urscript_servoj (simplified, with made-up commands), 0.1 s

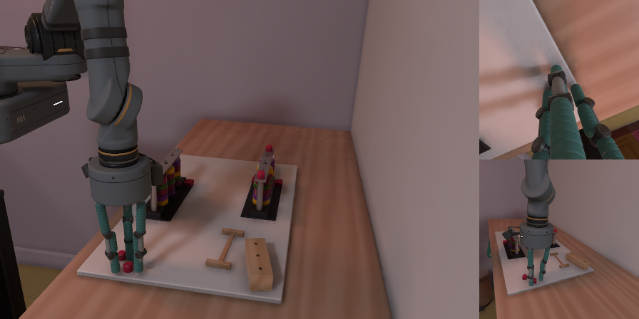R joints -31 76 49 119 -2 13 -64, 424 -148 33, 1 0 -100, 26 -97 0, 32. Torso joints 892. Base. Camera 722 -754 504, -15 91 -38, 98 17 3
servoj([-0.5366, 1.3233, 0.8637, 2.0793, -0.0412, 0.2221, -1.1145])
rq_move(192)
set_torso([0.892])
set_base([0.000, 0.000, 0.0000])

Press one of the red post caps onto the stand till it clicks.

servoj([-0.5362, 1.3235, 0.8799, 2.0739, -0.0363, 0.2098, -1.1131])
set_base([0.000, 0.000, 0.0001])
